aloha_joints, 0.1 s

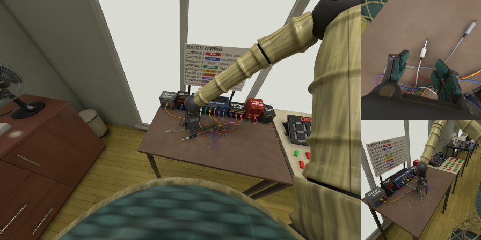R joints 125 15 37 120 -71 -41 -35, 595 -34 76, -1 -1 -100, 91 40 -1, 64. Torso joints 630. Base. Camera 129 4 697, 67 4 -74, 6 -100 0
[2.188, 0.264, 0.641, 2.089, -1.238, -0.709, -0.614, 0.57, 0.630, 0.000, 0.000, 0.000]

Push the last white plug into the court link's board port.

[2.170, 0.253, 0.630, 2.077, -1.251, -0.694, -0.609, 0.22, 0.630, 0.000, 0.000, 0.000]
